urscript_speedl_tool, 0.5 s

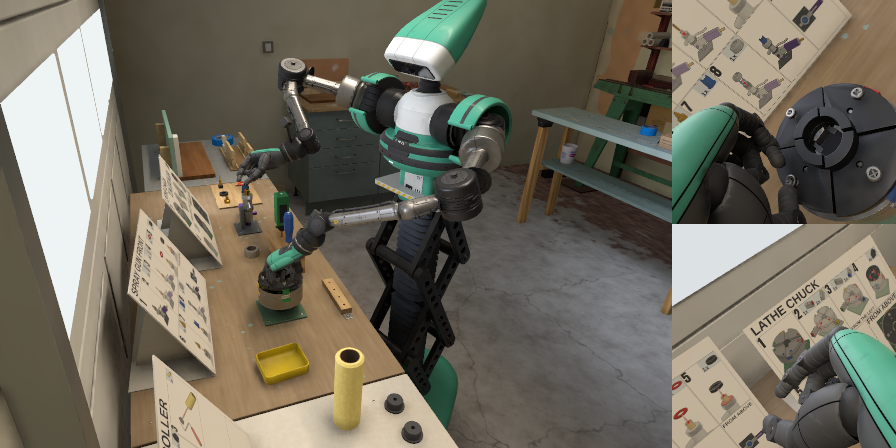R -254 509 1287, -51 57 -64, -78 0 62, 7, tips 15 31 125, 16 63 125, 6 43 74, -10 40 66, -22 39 59. L -123 714 1049, 1 100 0, 100 -1 -2, 8, tips 18 -30 106, 18 -63 108, 7 -43 74, -10 -41 65, -22 -39 59. Base. Camera 832, 1 45 89, 100 -3 0

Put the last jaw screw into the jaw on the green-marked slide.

speedl(in_tool([0.000, 0.000, 0.000, 0.00, 0.00, 0.00]), a=5) # right
rq_move(236) # right
set_thumb([0.000, 0.000, 0.000]) # right
set_index([0.000, 0.000, 0.000]) # right
set_middle([0.000, 0.000, 0.000]) # right
set_ring([0.000, 0.000, 0.000]) # right
set_little([0.000, 0.000, 0.000]) # right
speedl(in_tool([0.000, 0.000, -0.006, 0.00, 0.00, 0.00]), a=5) # left
rq_move(234) # left
set_thumb([0.000, 0.000, 0.000]) # left
set_index([0.000, 0.000, 0.000]) # left
set_middle([0.000, 0.000, 0.000]) # left
set_ring([0.000, 0.000, 0.000]) # left
set_little([0.000, 0.000, 0.000]) # left
set_base([0.000, 0.000, 0.000])
